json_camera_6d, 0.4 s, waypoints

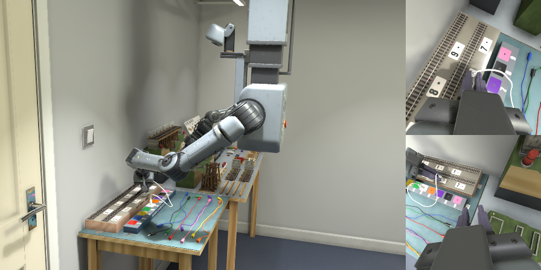R -125 119 2142, -64 77 -3, -27 -20 94, 22. L -291 273 1962, -2 65 76, 100 1 2, 10. Base. Camera 735, 3 -98 -20
{"right": {"position": [-0.125, 0.119, 2.142], "rotation": [-0.717, -0.614, -0.332, -0.269, -0.195, 0.943], "gripper": 0.022}, "left": {"position": [-0.291, 0.273, 1.962], "rotation": [0.000, -0.758, 0.653, 1.000, 0.013, 0.016], "gripper": 0.010}, "base": [0.000, 0.000, 0.000]}

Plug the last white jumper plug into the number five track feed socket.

{"right": {"position": [-0.124, 0.119, 2.141], "rotation": [-0.720, -0.609, -0.334, -0.271, -0.196, 0.942], "gripper": 0.022}, "left": {"position": [-0.288, 0.291, 1.960], "rotation": [-0.001, -0.751, 0.661, 1.000, 0.011, 0.014], "gripper": 0.000}, "base": [0.000, 0.000, 0.000]}
